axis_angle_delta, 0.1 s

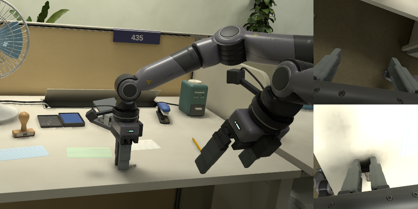R 476 -541 13, -1 1 -100, 1 -100 -1, 20. L 405 -163 184, 14 -53 -83, -98 -19 -4, 94. Camera 790 418 466, -37 -89 -27, -93 35 10

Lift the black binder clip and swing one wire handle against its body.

right position: -0.1 0.4 2.2; rotation: 0.97 -0.23 0.00 0.5; gripper: 0.0
left position: 0.0 -0.5 -0.2; rotation: -0.37 0.45 0.81 4.3
